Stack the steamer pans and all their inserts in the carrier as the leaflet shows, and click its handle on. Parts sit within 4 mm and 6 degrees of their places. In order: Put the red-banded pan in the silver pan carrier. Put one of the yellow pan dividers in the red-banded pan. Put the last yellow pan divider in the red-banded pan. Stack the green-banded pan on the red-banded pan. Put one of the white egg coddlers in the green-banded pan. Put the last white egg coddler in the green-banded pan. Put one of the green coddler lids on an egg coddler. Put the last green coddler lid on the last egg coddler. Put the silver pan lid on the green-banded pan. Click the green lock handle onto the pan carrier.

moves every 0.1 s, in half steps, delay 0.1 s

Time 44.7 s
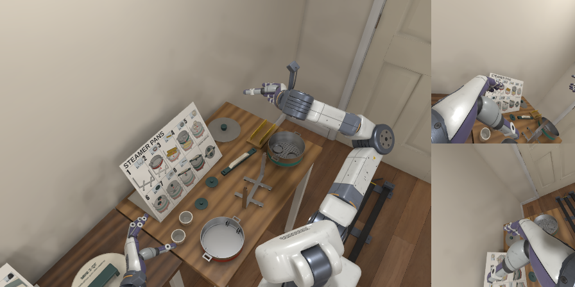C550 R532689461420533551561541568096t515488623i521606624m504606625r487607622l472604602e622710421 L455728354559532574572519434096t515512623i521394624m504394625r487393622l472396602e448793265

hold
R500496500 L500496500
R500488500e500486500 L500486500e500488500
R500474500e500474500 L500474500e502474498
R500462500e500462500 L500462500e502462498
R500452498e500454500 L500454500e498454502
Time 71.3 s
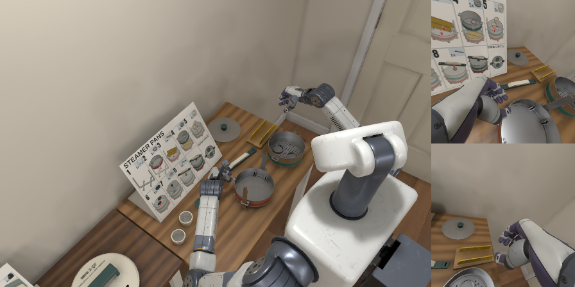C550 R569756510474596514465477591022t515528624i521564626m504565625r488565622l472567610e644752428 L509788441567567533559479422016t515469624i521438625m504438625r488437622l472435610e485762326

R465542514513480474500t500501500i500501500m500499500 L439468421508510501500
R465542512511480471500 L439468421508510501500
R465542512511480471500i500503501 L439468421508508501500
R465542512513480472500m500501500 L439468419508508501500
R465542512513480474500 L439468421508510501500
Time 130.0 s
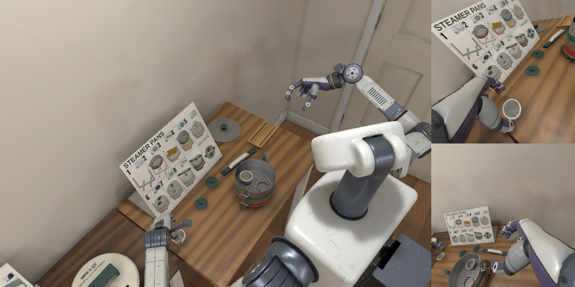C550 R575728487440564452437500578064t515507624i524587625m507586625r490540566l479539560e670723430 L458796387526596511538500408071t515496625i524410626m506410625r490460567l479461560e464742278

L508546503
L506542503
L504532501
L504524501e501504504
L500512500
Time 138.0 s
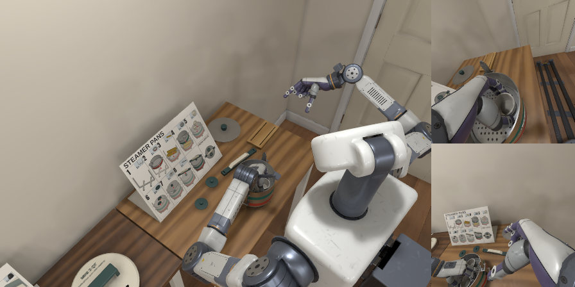C550 R575728487440564452437500578060t515494624i515596626m506543575r490540566l479539560e670723430 L543791435526597495481500402048t515487624i524425625m506424625r490457556l478458551e486755342

Rt500512500i500489500 Lt500504500i500495500m500496500
Rt500514500i500488500 Lt500507500i500489500m500490500r500501502l500501501
Rt500514500i500488500 Lr500503503l501503503
Rt500512500i500488500 Lt500502500i500495500m500495500r500501505l500501504
Rt500510500i500489500 Lt500499500r500501503l500501503
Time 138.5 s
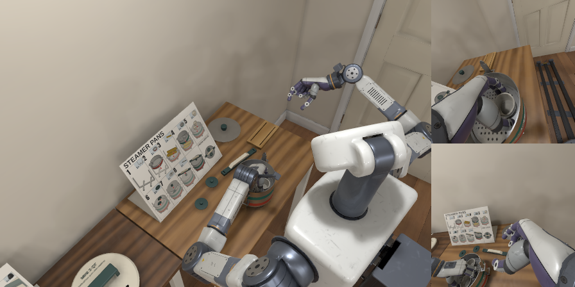C550 R575728487440564452437500578027t515517624i515575626m506543574r490540566l479539560e670723430 L543791435526597495481500402066t515495624i524414625m506414625r490459559l478460554e486755342

Rt500508500i500495500 Lr500500502l500499504
Rt500499500i500497499 Lr500500502
Rt501504499i501492498m500500499r500500499l500500499 Lr500500502
Rt500501500i500498500m500501500r500500501l500499500 Lr500500502l501500501
Rt500507499i500495499m500500499r500500499l500500499 Lr500500502
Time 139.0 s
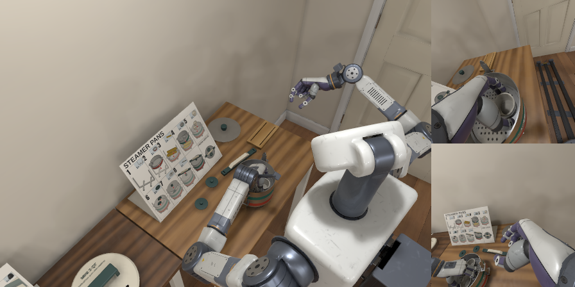C550 R575728487440564452437500578015t515524624i516566625m506543573r490540565l479539559e670723430 L543791435526597495481500402065t514493624i524414625m506414625r490459563l478460558e486755342

Rt501511498i501491498m500500497r500500497l501500497 Lr500500502l500501501
Rt500501500i500499500m500500501r500500501l501500500 Lr500500502l500501501
Rt500496501i499506501r500500502l500500501
Ri499507502 Lr500500501
Ll501500501
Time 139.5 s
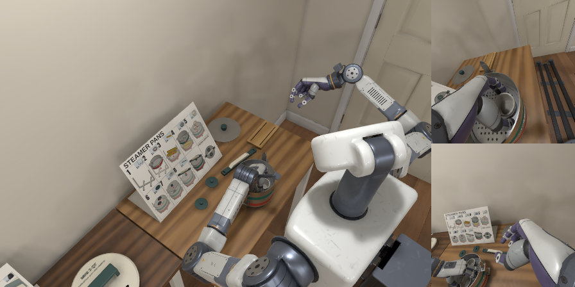C550 R575728487440564452437500578014t515526624i515567625m506544574r490540566l478539559e670723430 L543791435526597495481500402065t514493624i524414625m506414625r490459565l478461559e486755342

hold
hold
R489506492500502500500
R473514479500508498500
R453526468501516496500 L500490500
R438534457501520496500 L500470500
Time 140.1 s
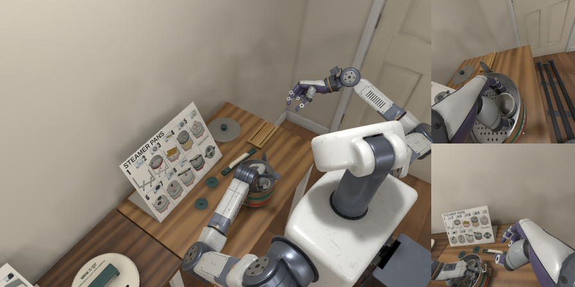C550 R571730484439565455441500580016t515525624i515568626m506544574r490540566l478539559e670724430 L544791435526597495481500402065t514493624i524414625m506414625r490459566l479461560e486755342

R430538447501524496500 L494446497
R424540444501526496500 L487426492500498498500
R424540444501524496500 L471422481501494494500
R422542444501524496500 L447430465500490488500
R422542444501524496500e460532532 L427450451501486484500
